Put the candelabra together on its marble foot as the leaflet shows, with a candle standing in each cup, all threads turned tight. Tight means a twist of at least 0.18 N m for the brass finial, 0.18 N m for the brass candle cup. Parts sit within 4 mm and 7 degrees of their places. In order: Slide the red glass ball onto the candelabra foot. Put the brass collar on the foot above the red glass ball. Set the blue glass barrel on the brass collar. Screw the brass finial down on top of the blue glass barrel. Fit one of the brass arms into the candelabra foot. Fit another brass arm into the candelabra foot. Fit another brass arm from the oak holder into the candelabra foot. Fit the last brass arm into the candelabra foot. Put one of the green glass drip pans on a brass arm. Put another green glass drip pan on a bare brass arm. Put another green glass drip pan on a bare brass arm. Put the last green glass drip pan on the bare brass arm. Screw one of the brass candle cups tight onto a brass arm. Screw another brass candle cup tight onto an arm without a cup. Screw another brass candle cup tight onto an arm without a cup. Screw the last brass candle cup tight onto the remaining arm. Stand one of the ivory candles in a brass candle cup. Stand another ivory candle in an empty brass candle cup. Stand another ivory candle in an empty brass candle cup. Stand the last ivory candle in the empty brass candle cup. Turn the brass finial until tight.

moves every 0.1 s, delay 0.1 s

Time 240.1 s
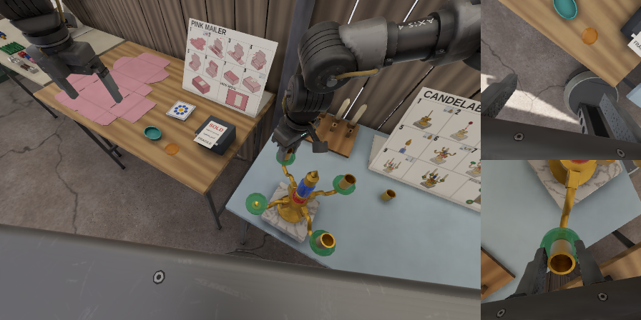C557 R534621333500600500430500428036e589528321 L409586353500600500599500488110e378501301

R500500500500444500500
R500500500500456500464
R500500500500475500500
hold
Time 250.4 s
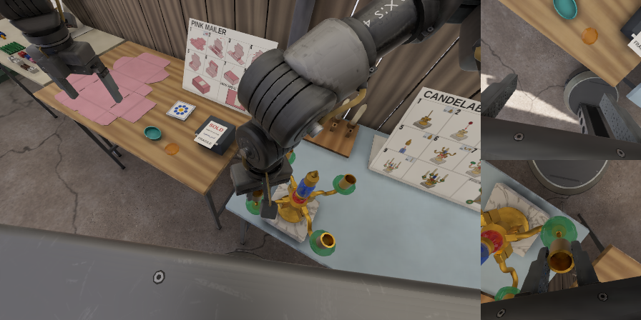C557 R511615297499600500404499472029e558514319 L409586353500600500599500488110e377501302

R501512498
R500509499
R500506500
R500504500500513500500
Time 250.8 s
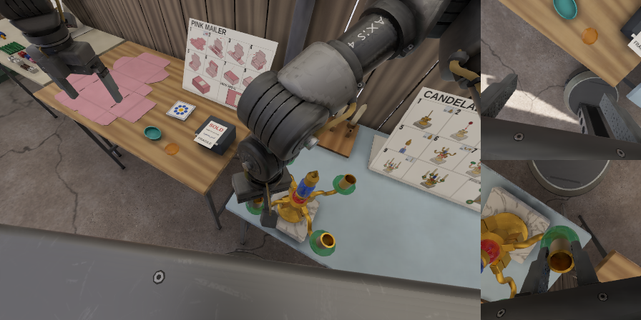C557 R511619297499600500404499472029e557517320 L409586353500600500599500488110e378501301

R500502500500536500500
R500502500499556501500e501502500
R500501500499564501500
R500501500500566502500
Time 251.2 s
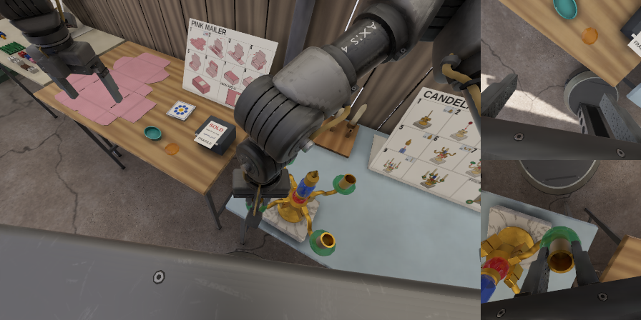C557 R511620297501600501402501521029e556517320 L409586353500600500599500488110e378501302

R500501500500566502500
R500501500500567501500e502501501
R500501500500566501500
R500501500500566501500
